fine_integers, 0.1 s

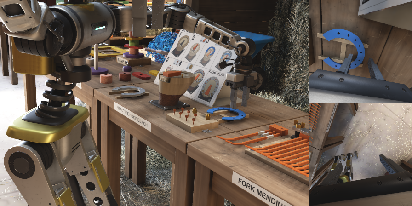R 352 -381 383, 0 0 -100, 0 -100 0, 110. L 511 362 42, 0 0 -100, 69 72 0, 46. Base. Camera 519 -1034 452, -22 93 -29, 97 24 4
35165,-38067,38314,-31405,-10,3,11000,51101,36219,4191,-11666,-29154,-67,4603,0,0,0

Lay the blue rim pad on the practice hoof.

35163,-38080,38308,-31405,-9,3,11000,51089,36229,2840,-11758,-29112,-72,4603,2,4,0
